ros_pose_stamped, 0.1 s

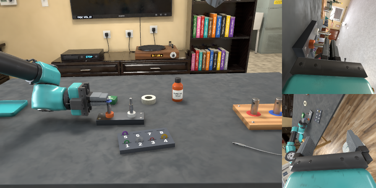R 446 -276 1145, 65 19 -74, -30 -83 -47, 94. L 836 144 874, 36 -93 -1, 1 -1 100, 4. Camera 295 -247 1155, 83 40 -38, 42 -91 -3
right_pose: {position: {x: 0.4457, y: -0.2764, z: 1.1446}, orientation: {x: -0.903, y: 0.228, z: -0.314, w: 0.184}}
right_gripper: {position: 0.0940}
left_pose: {position: {x: 0.8359, y: 0.1438, z: 0.8739}, orientation: {x: 0.698, y: 0.129, z: 0.126, w: 0.693}}
left_gripper: {position: 0.0040}

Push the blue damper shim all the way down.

left_pose: {position: {x: 0.8339, y: 0.1488, z: 0.8739}, orientation: {x: 0.698, y: 0.129, z: 0.126, w: 0.693}}
left_gripper: {position: 0.0070}
